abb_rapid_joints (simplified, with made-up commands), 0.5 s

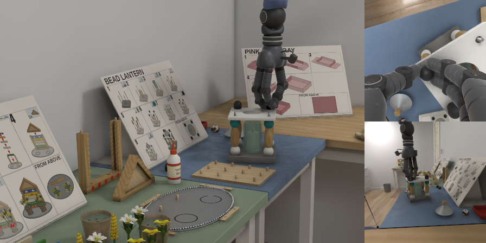R joints 8 113 -19 122 -69 14 75, 471 -651 164, 0 0 -100, 71 70 0, 10, tips 0 -18 176, 15 10 176, -15 19 178. Torso joints 642. Base. Camera 729 1198 538, 1 -97 -23, -100 -1 -2
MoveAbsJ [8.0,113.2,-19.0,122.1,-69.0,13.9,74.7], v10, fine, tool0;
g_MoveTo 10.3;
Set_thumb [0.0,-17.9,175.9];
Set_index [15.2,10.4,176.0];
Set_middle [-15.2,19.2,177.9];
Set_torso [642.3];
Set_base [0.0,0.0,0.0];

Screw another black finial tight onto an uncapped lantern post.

MoveAbsJ [6.1,114.3,-18.3,121.8,-67.7,14.5,103.4], v20, fine, tool0;
g_MoveTo 0.0;
Set_thumb [0.0,7.7,163.1];
Set_index [15.2,3.4,172.7];
Set_middle [-15.2,-4.4,168.9];
